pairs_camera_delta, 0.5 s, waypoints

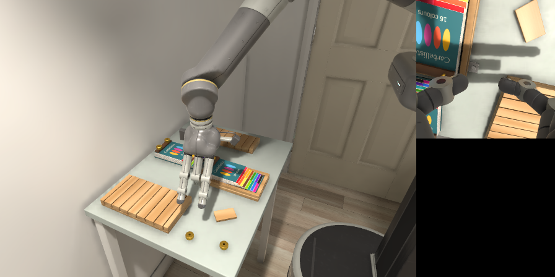R -10 108 808, 4 82 57, -28 55 -78, 41, tips 0 -36 161, 30 124 158, 0 28 160, -30 122 160. Base. Camera 599, -1 -85 -53

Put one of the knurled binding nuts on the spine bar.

position x=-13 y=+51 z=-52 rotation rx=-0.8 ry=-6.7 rz=-4.7 grip=-4 thumb thumb_x=+0 thumb_y=+0 thumb_z=+0 index index_x=+0 index_y=+0 index_z=+0 middle middle_x=+0 middle_y=-4 middle_z=-1 ring ring_x=+0 ring_y=+2 ring_z=-2 | base forward=+0 left=+0 turn_left=+0.0
